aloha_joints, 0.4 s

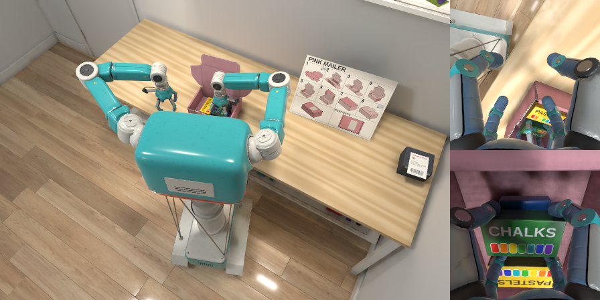R joints 92 28 -84 96 89 -79 -35, 420 -20 34, 0 -1 -100, -52 86 -1, 73, tips 0 -46 123, 43 0 123, 0 41 123, -38 0 123. L joints 90 73 -73 134 -79 85 136, 340 231 134, 0 0 -100, 56 83 0, 71, tips 0 42 123, 42 0 123, 0 -42 123, -42 0 123. Torso joints 324. Base. Camera -609 -281 1322, 52 13 -84, 17 -98 -5
[1.573, 1.281, -1.279, 2.340, -1.385, 1.475, 2.372, 0.57, 0.000, 0.042, 0.123, 0.042, 0.000, 0.123, 0.000, -0.042, 0.123, -0.042, 0.000, 0.123, 1.603, 0.482, -1.460, 1.668, 1.551, -1.383, -0.607, 0.58, 0.000, -0.046, 0.123, 0.043, 0.000, 0.123, 0.000, 0.041, 0.123, -0.038, 0.000, 0.123, 0.324, 0.000, 0.000, 0.000]

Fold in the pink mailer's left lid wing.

[1.475, 1.276, -1.234, 2.085, -1.324, 1.358, 2.113, 0.71, 0.000, 0.051, 0.123, 0.051, 0.000, 0.123, 0.000, -0.051, 0.123, -0.051, 0.000, 0.123, 1.589, 0.477, -1.468, 1.660, 1.542, -1.373, -0.612, 0.46, 0.001, -0.032, 0.121, 0.018, 0.001, 0.118, 0.008, 0.017, 0.117, -0.020, 0.001, 0.119, 0.324, 0.000, 0.000, 0.000]
